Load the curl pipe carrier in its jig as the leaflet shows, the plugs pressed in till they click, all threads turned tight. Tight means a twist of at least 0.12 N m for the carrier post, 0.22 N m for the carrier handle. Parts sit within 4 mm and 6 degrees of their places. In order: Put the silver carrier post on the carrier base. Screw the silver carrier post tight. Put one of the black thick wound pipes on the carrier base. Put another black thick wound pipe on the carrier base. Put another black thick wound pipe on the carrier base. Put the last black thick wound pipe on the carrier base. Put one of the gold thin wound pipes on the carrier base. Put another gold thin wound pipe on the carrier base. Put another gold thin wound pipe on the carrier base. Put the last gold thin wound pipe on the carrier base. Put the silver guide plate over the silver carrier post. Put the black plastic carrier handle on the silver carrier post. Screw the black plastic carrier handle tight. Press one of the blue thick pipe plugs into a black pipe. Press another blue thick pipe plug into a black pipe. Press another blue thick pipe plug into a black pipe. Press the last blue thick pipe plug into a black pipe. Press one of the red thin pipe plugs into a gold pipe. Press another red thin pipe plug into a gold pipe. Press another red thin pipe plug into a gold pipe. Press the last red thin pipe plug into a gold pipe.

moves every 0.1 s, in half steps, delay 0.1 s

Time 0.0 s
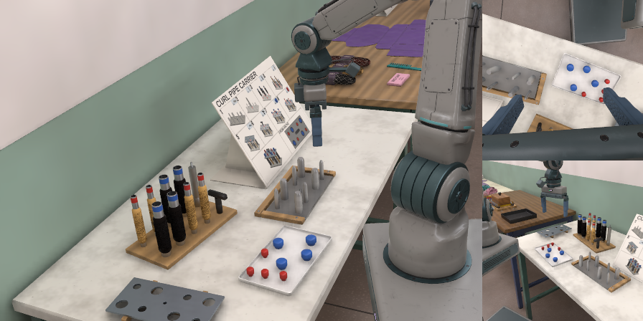C527 R529654569500600500493500400110e589557517

hold
B505500498
B517500493
B529500487
B532500485
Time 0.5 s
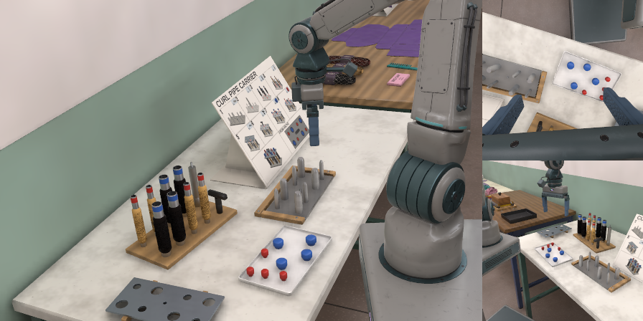C527 R524654571500600500491500400110e583557517

B522500489
hold
hold
hold
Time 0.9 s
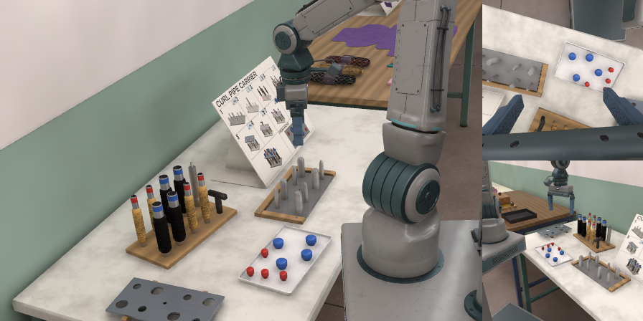C527 R520654572500600500489500401110e578557518

hold
hold
hold
R495502511500496500460 B500500500
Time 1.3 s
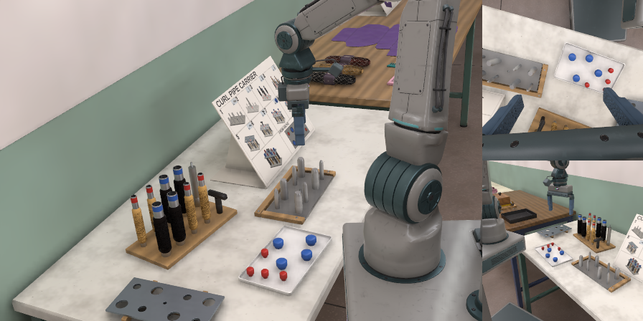C527 R520654572500600500489500401110e578557518

R484504530500492500460
R471512563500484500460e521540597
R459522592500476500466e517562633
R449530611500472500500
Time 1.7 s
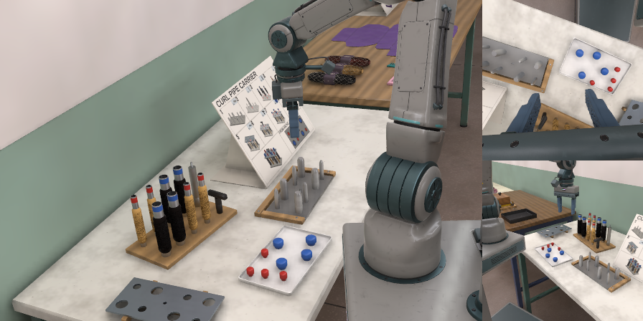C527 R514657584500600500501500400037e580565536

R441532614500470500500
R429534609502468500500
R420536603502466500500
R404536585502464500500
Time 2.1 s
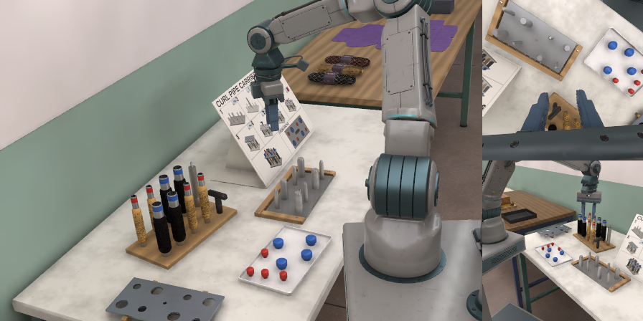C527 R499664608500600499524499403037e571583562

R388536564502464500500
R379534540502464500500
R371532521502464502500
R370528509502468502500
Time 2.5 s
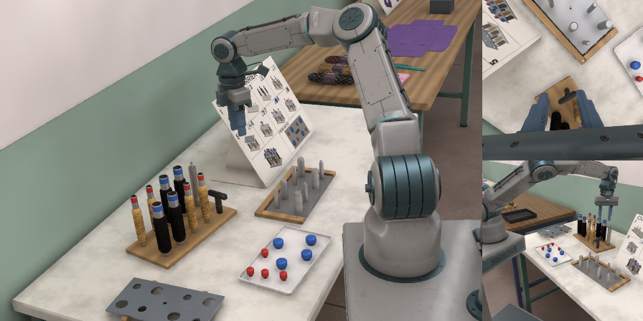C527 R474672617500600499549499413037e549600574

R375526502502470502500
R394522498502476502500
R416518498500482500500
R446510500500486502500
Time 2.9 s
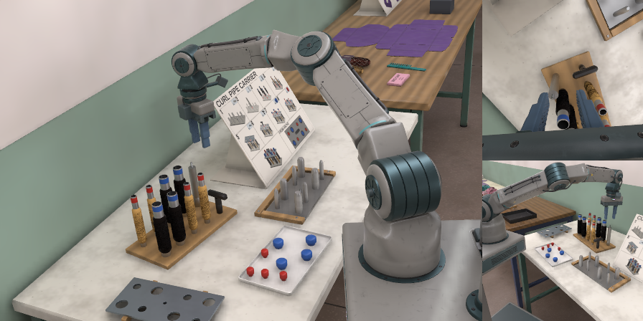C527 R451677617501600499564499423037e527613575

R470508501502490502500
R490502501
hold
hold
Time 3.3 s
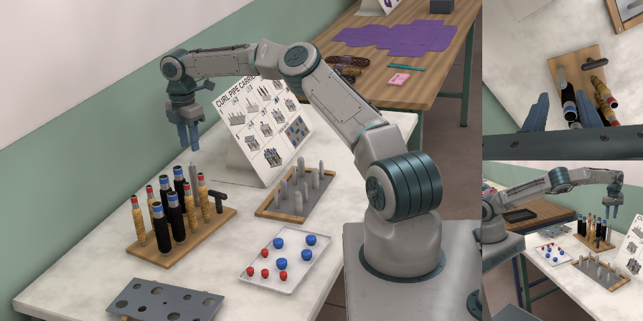C527 R447679617500600500568500426037e524615574

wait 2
R500500500
R500506500
R498516500
R496532500
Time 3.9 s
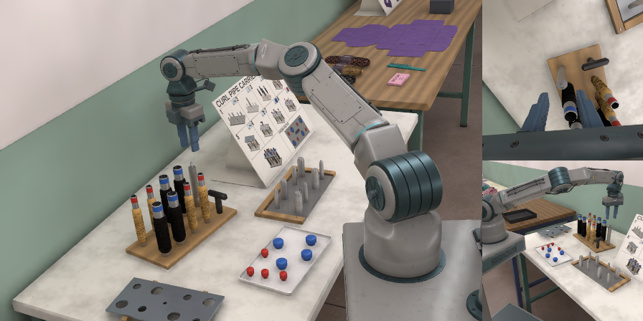C527 R447680617500600500567500426037e524616574

R494550499
R496560500e493524505
R498562500e493522505
R500556500
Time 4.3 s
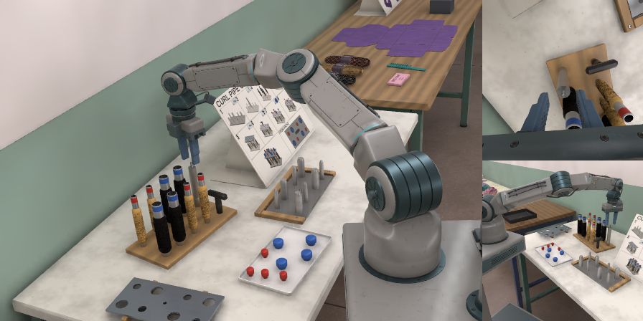C527 R446692617500600500568500426037e523620575

R500546500
R502534500
R502524500
R500514500
